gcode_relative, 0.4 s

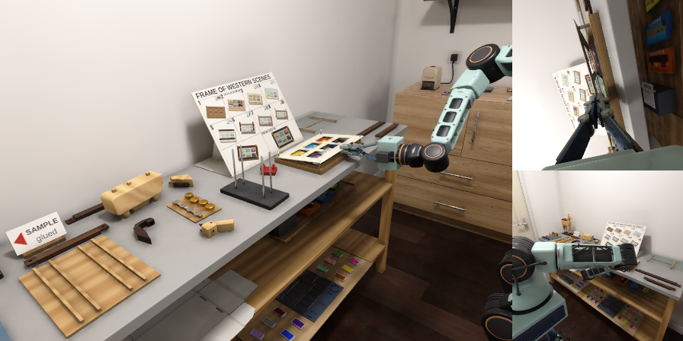R 655 104 44, 99 2 -10, -10 0 -99, 1. Base. Camera 126 1099 477, 63 -65 -41, -74 -67 -6

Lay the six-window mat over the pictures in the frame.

G91 G1 X-0.2 Y-0.7 Z0.3 A-0.2 B4.2 C0.0 S15.9
